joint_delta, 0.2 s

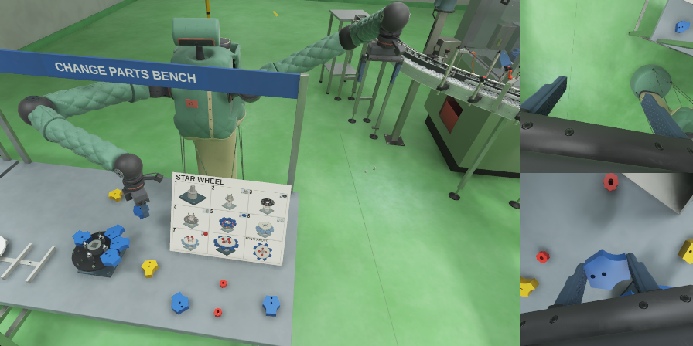R joints 100 38 -100 104 -83 85 -62, 761 -103 111, -1 0 -100, 80 61 0, 57. L joints 35 119 -11 98 119 -112 2, 419 738 514, 0 0 -100, 0 -100 0, 110. Torso joints 582. Base. Camera 1503 353 970, -75 -2 -66, -5 100 3

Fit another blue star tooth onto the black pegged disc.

R506494497434511506489490 L501500499501500500500500 B500500500
